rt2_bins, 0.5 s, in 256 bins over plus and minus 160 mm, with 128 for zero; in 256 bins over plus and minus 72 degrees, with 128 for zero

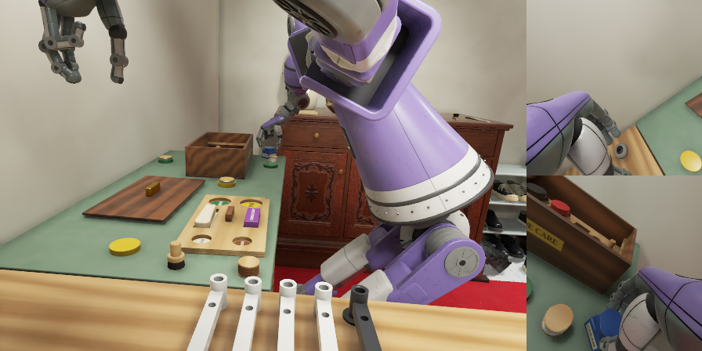R 243 -621 805, 0 0 -100, 100 -5 0, 35, tips 14 21 124, 25 70 125, 6 71 125, -10 42 56. L 441 298 1071, 0 0 -100, -100 2 0, 45, tips 15 -9 125, 21 -71 127, 4 -67 126, -10 -40 66. Base. Camera 170 769 1072, 6 -96 -27, -100 -8 4

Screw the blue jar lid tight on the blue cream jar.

0 128 128 127 128 128 50 203 129 127 128 128 128 128 128 128 128 128 129 128 128 128 128 128 128 128 137 128 128 128 128 128 128 128 128 128 128 128 128 128 128 128
